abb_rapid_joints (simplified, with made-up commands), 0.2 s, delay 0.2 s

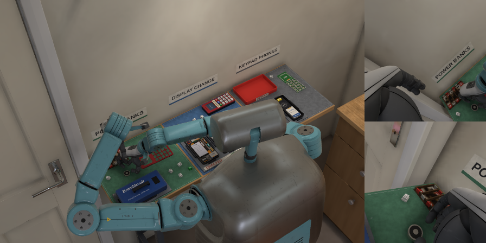R joints 80 -17 -86 55 50 -51 54, 511 244 16, -11 24 -97, 86 50 3, 16, tips 17 25 106, 17 69 107, 6 44 74. L joints 121 69 -67 123 91 -101 52, 413 299 323, 0 0 -100, -100 0 0, 96, tips 15 12 123, 21 -106 124, 4 -106 125. Torso joints 284. Base. Camera -590 612 1551, 58 -33 -74, -53 -84 -4
T_ROB_R: MoveAbsJ [80.1,-17.3,-85.7,55.0,50.4,-51.0,54.2], v10, fine, tool0;
T_ROB_R: g_MoveTo 16.1;
T_ROB_R: Set_thumb [17.4,25.1,106.4];
T_ROB_R: Set_index [17.1,69.0,107.4];
T_ROB_R: Set_middle [6.3,43.6,74.3];
T_ROB_L: MoveAbsJ [120.8,69.4,-66.9,122.8,90.8,-100.7,52.4], v10, fine, tool0;
T_ROB_L: g_MoveTo 96.0;
T_ROB_L: Set_thumb [15.2,12.0,123.1];
T_ROB_L: Set_index [21.2,-105.7,124.2];
T_ROB_L: Set_middle [4.1,-106.2,125.3];
Set_torso [284.0];
Set_base [0.0,0.0,0.0];

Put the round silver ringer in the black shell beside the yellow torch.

T_ROB_R: MoveAbsJ [79.5,-18.7,-85.8,52.8,50.3,-50.1,53.5], v50, fine, tool0;
T_ROB_R: g_MoveTo 16.6;
T_ROB_R: Set_thumb [17.5,25.0,106.4];
T_ROB_R: Set_index [17.0,69.5,107.7];
T_ROB_R: Set_middle [6.3,44.3,74.1];
